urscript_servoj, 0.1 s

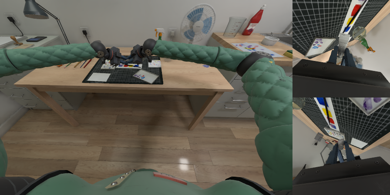R joints 87 29 -88 104 69 -38 157, 820 149 127, 40 72 -57, -82 -1 -58, 24. L joints 95 58 -98 113 79 -32 142, 830 176 111, 55 -59 -59, 77 8 63, 21. Torso joints 464. Camera 142 5 471, 67 2 -74, 3 -100 0
servoj([1.5240, 0.5093, -1.5304, 1.8144, 1.2108, -0.6713, 2.7452]) # right
rq_move(199) # right
servoj([1.6551, 1.0103, -1.7160, 1.9663, 1.3803, -0.5562, 2.4788]) # left
rq_move(205) # left
set_torso([0.464])

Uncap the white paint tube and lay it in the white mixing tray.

servoj([1.5227, 0.5051, -1.5305, 1.8102, 1.2046, -0.6708, 2.7450]) # right
servoj([1.6569, 1.0108, -1.7151, 1.9676, 1.3802, -0.5580, 2.4798]) # left
rq_move(212) # left
